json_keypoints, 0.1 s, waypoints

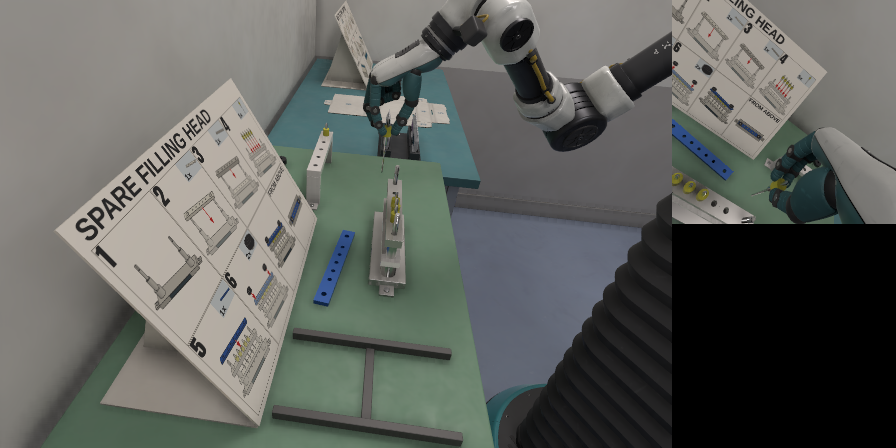R 492 -399 209, 0 0 -100, 87 -50 0, 6, tips 15 35 125, 24 55 125, 7 56 126, -10 43 56, -22 42 51. Base. Camera 834 154 470, -34 -73 -59, -92 38 6
{"arm": {"points": [492.0, -399.6, 328.9, 481.4, -393.1, 208.9, 503.6, -405.8, 209.0], "thumb": [15.3, 35.0, 124.7], "index": [23.8, 55.1, 125.1], "middle": [6.7, 56.1, 126.1], "ring": [-10.5, 42.8, 55.8], "little": [-22.0, 42.0, 50.9]}, "base": [0.0, 0.0, 0.000]}

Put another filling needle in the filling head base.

{"arm": {"points": [488.5, -349.0, 309.3, 480.0, -344.0, 189.2, 497.3, -354.0, 189.3], "thumb": [16.2, 47.9, 120.8], "index": [22.7, 50.5, 123.4], "middle": [6.0, 48.1, 122.2], "ring": [-10.7, 43.1, 55.7], "little": [-21.4, 41.4, 51.3]}, "base": [-0.2, -0.5, 0.000]}
